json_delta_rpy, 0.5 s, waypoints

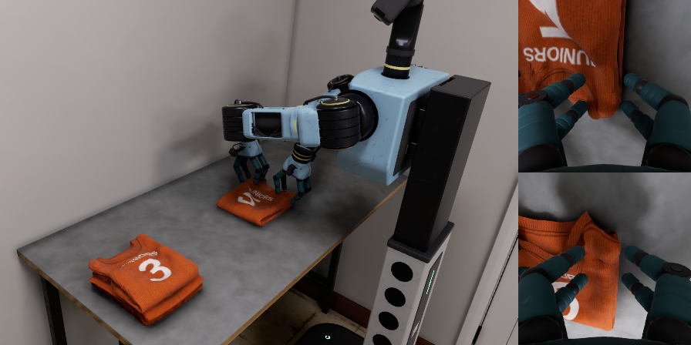R 316 -6 51, 20 0 -98, -98 0 -20, 41, tips 19 -29 131, 19 29 131, -19 29 131, -19 -29 131. L 465 -5 50, -21 0 -98, 98 -1 -21, 41, tips 19 29 131, 19 -29 131, -19 -29 131, -19 29 131. Base. Camera -323 1072 747, 51 -73 -45, -79 -61 8

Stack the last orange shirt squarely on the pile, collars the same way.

{"right": {"position": {"x": 0.9, "y": 2.6, "z": -29.3}, "rotation": {"roll": -0.3, "pitch": -0.6, "yaw": -0.6}, "thumb": {"thumb_x": 0.0, "thumb_y": 0.1, "thumb_z": 0.0}, "index": {"index_x": 0.0, "index_y": 0.1, "index_z": -0.1}, "middle": {"middle_x": 0.0, "middle_y": -0.2, "middle_z": -0.1}, "ring": {"ring_x": 0.0, "ring_y": -0.6, "ring_z": 0.3}}, "left": {"position": {"x": 0.3, "y": 1.9, "z": -28.9}, "rotation": {"roll": 0.0, "pitch": 0.1, "yaw": 0.5}, "thumb": {"thumb_x": 0.0, "thumb_y": -0.1, "thumb_z": 0.0}, "index": {"index_x": 0.0, "index_y": 0.1, "index_z": 0.1}, "middle": {"middle_x": 0.0, "middle_y": -0.1, "middle_z": -0.1}, "ring": {"ring_x": 0.0, "ring_y": -0.1, "ring_z": 0.1}}}
